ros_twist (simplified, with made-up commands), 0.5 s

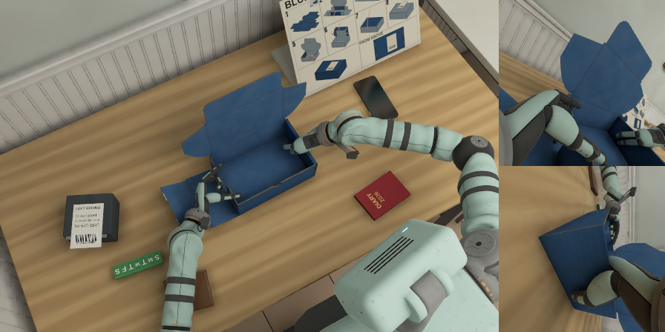R 595 -122 26, 53 0 -85, 5 100 3, 7, tips 10 31 104, 18 48 105, 3 53 104. L 567 96 80, 4 -99 -15, -100 -4 -1, 56, tips 10 8 104, 13 -85 105, 5 -37 62. Base. Camera 80 271 1323, 37 -18 -91, -47 -88 -2

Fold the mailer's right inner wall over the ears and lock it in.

right_twist: {linear: {x: -0.004, y: -0.002, z: -0.008}, angular: {x: -0.04, y: 0.25, z: 0.04}}
right_gripper: {position: 0.000}
right_thumb: {thumb_x: -0.001, thumb_y: -0.009, thumb_z: 0.004}
right_index: {index_x: -0.001, index_y: 0.005, index_z: 0.002}
right_middle: {middle_x: 0.000, middle_y: 0.004, middle_z: 0.003}
left_twist: {linear: {x: -0.001, y: 0.003, z: 0.005}, angular: {x: 0.01, y: 0.00, z: 0.00}}
left_gripper: {position: 0.054}
left_thumb: {thumb_x: 0.005, thumb_y: -0.002, thumb_z: 0.000}
left_index: {index_x: 0.000, index_y: 0.000, index_z: 0.000}
left_middle: {middle_x: 0.000, middle_y: 0.000, middle_z: 0.000}
cmd_vel: {linear: {x: 0.000, y: 0.000}, angular: {z: 0.000}}
